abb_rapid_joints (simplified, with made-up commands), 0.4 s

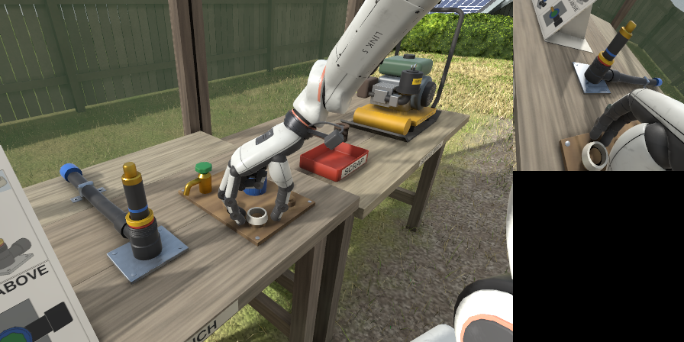R joints 13 10 122 33 59 -126, 517 30 38, -1 -1 -100, 44 90 -1, 52, tips 21 29 177, 34 103 178, 9 103 178, -14 57 94, -30 56 84. Torso joints 398. Base. Camera 41 266 427, 79 -39 -48, -44 -90 0
MoveAbsJ [13.1,10.1,122.4,33.3,58.6,-125.9], v10, fine, tool0;
g_MoveTo 52.3;
Set_thumb [21.2,29.5,176.6];
Set_index [34.0,103.1,178.2];
Set_middle [8.7,103.0,178.0];
Set_ring [-14.1,57.1,94.0];
Set_little [-30.0,55.6,84.2];
Set_torso [397.6];
Set_base [0.0,0.0,0.0];

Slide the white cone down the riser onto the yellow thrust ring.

MoveAbsJ [13.2,10.0,122.6,33.9,58.2,-126.5], v10, fine, tool0;
g_MoveTo 41.4;
Set_thumb [21.2,34.5,176.7];
Set_index [34.0,97.1,178.2];
Set_middle [8.7,98.0,178.0];
Set_ring [-14.3,56.5,93.5];
Set_little [-29.7,55.7,84.0];
Set_base [-0.1,0.0,0.0];
